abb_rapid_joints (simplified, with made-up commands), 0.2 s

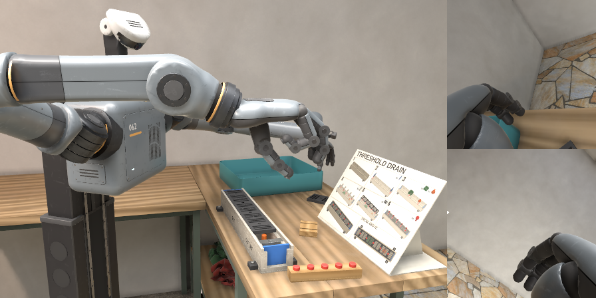R joints 51 117 -41 117 124 -24 -8, 588 -344 425, 45 22 -87, 79 37 50, 31, tips 17 23 124, 26 71 124, 6 70 124, -13 40 66. L joints 35 73 -36 66 45 -71 74, 592 678 162, 0 1 -100, -35 -94 -1, 90, tips 16 7 123, 28 -100 125, 6 -100 124, -13 -40 66. Torso joints 685. Base. Camera 644 -904 565, -30 93 -21, 95 30 0
T_ROB_R: MoveAbsJ [51.1,116.6,-40.6,117.2,123.8,-24.1,-7.9], v10, fine, tool0;
T_ROB_R: g_MoveTo 31.0;
T_ROB_R: Set_thumb [16.9,23.0,123.6];
T_ROB_R: Set_index [25.7,70.6,124.2];
T_ROB_R: Set_middle [5.6,70.5,124.5];
T_ROB_R: Set_ring [-13.1,40.2,66.2];
T_ROB_L: MoveAbsJ [35.4,73.4,-35.7,65.9,44.6,-70.6,73.5], v10, fine, tool0;
T_ROB_L: g_MoveTo 90.5;
T_ROB_L: Set_thumb [16.3,6.8,123.0];
T_ROB_L: Set_index [28.5,-100.4,124.6];
T_ROB_L: Set_middle [5.6,-100.0,124.2];
T_ROB_L: Set_ring [-13.1,-40.1,66.3];
Set_torso [684.6];
Set_base [0.0,0.0,0.0];

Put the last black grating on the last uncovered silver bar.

T_ROB_R: MoveAbsJ [51.1,116.6,-40.6,117.2,124.0,-24.1,-8.0], v10, fine, tool0;
T_ROB_R: Set_thumb [17.1,23.2,123.6];
T_ROB_R: Set_index [25.1,69.9,124.1];
T_ROB_R: Set_middle [5.6,70.8,124.4];
T_ROB_R: Set_ring [-13.3,40.0,66.0];
T_ROB_L: MoveAbsJ [34.9,73.2,-35.7,65.8,44.4,-70.0,73.7], v40, fine, tool0;
T_ROB_L: g_MoveTo 90.4;
T_ROB_L: Set_thumb [16.4,6.3,123.1];
T_ROB_L: Set_index [28.3,-99.8,124.6];
T_ROB_L: Set_middle [5.6,-100.1,124.2];
T_ROB_L: Set_ring [-13.3,-40.2,65.5];
